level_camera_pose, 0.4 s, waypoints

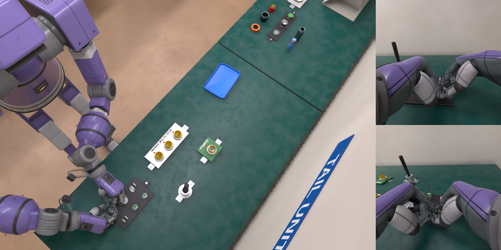R -234 1097 96, 37 76 53, 81 1 -59, 8, tips 15 30 124, 16 61 125, 7 44 67, -10 42 59. L -225 1092 104, 4 78 -63, -91 29 30, 0, tips 21 -44 81, 18 -46 124, 6 -43 75, -10 -40 66. Base. Camera 1128, 4 93 37, 100 -5 0
R442774274537576553581501441008t500500500i500500500m500500500r500500500 L444773276504578437409529530000t500500500i500500500m500500500r500500500 B500500500

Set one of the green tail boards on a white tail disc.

R442774274537577553581501441010t500498500i500501500m500500501r500500501 L443774276504579438409528531000i499500500m500501500
